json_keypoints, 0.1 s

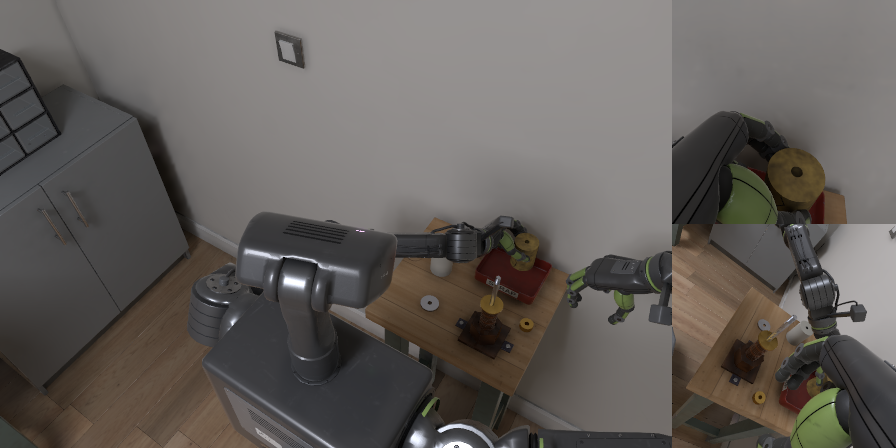R 453 -290 268, 1 0 -100, 8 100 0, 52, tips 15 13 124, 24 80 125, 6 81 125, -10 40 66, -22 39 60. L 656 -103 114, 35 -67 -66, -89 -46 0, 47, tips 15 -15 124, 23 -77 125, 6 -77 125, -10 -42 56, -22 -42 51. Base. Camera -241 -273 1146, 52 42 -74, 57 -82 -7
{"right": {"points": [451.0, -289.5, 387.7, 449.5, -325.6, 267.7, 455.5, -253.7, 267.7], "thumb": [14.9, 13.3, 124.2], "index": [23.5, 80.3, 125.1], "middle": [6.4, 80.5, 125.0], "ring": [-9.6, 40.2, 66.0], "little": [-21.6, 39.2, 59.6]}, "left": {"points": [615.0, -22.5, 192.8, 626.7, -118.1, 113.9, 686.1, -87.6, 114.0], "thumb": [15.2, -14.9, 124.2], "index": [23.3, -76.6, 125.0], "middle": [6.3, -76.8, 125.3], "ring": [-10.0, -42.2, 56.2], "little": [-22.0, -42.3, 51.0]}, "base": [0.0, 0.0, 0.000]}

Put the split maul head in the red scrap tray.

{"right": {"points": [450.8, -289.5, 387.8, 449.4, -325.5, 267.8, 455.4, -253.6, 267.8], "thumb": [15.0, 13.7, 124.2], "index": [23.5, 80.7, 125.1], "middle": [6.4, 80.8, 125.0], "ring": [-9.7, 40.3, 66.1], "little": [-21.2, 39.2, 59.9]}, "left": {"points": [614.3, -22.2, 190.0, 632.7, -114.5, 111.1, 679.2, -90.6, 111.3], "thumb": [17.3, -37.1, 120.1], "index": [22.5, -66.0, 123.3], "middle": [6.1, -66.2, 122.8], "ring": [-10.5, -41.7, 56.8], "little": [-21.4, -41.5, 51.5]}, "base": [0.0, 0.1, 0.000]}
